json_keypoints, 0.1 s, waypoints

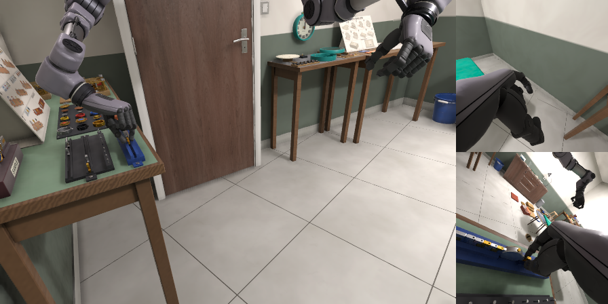R 324 -433 900, 18 12 -98, 17 97 15, 0, tips 15 35 125, 21 55 126, 5 43 72, -11 40 64, -27 37 58. L 608 107 1056, -28 -57 -77, -93 36 7, 32, tips 15 -14 109, 24 -79 111, 5 -43 74, -11 -40 66, -27 -38 59. Base. Camera 1064 -370 1197, -85 26 -47, 32 94 -6
{"right": {"points": [301.8, -447.4, 1017.4, 322.3, -443.1, 898.8, 325.6, -423.6, 901.8], "thumb": [14.6, 35.2, 124.7], "index": [21.1, 54.8, 126.1], "middle": [5.0, 43.5, 72.0], "ring": [-11.3, 40.0, 63.9], "little": [-27.0, 37.4, 57.9]}, "left": {"points": [640.9, 175.0, 1148.9, 583.3, 115.8, 1058.1, 631.8, 97.3, 1054.2], "thumb": [15.2, -13.9, 109.4], "index": [23.8, -78.6, 110.6], "middle": [5.0, -43.3, 74.2], "ring": [-11.3, -39.8, 65.9], "little": [-27.1, -38.0, 59.2]}, "base": [0.0, 0.0, 0.000]}

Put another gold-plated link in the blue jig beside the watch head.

{"right": {"points": [303.0, -446.7, 1018.2, 321.6, -446.8, 898.9, 326.5, -419.9, 902.8], "thumb": [14.6, 28.1, 124.7], "index": [21.1, 61.8, 126.1], "middle": [5.0, 43.5, 73.0], "ring": [-11.4, 40.0, 64.9], "little": [-27.0, 37.4, 58.6]}, "left": {"points": [641.0, 174.3, 1148.3, 582.6, 115.3, 1057.7, 631.5, 96.9, 1053.4], "thumb": [15.3, -13.8, 109.4], "index": [23.4, -78.8, 110.4], "middle": [5.0, -43.3, 74.3], "ring": [-11.5, -40.0, 65.0], "little": [-27.2, -37.9, 59.3]}, "base": [0.0, -0.1, 0.000]}
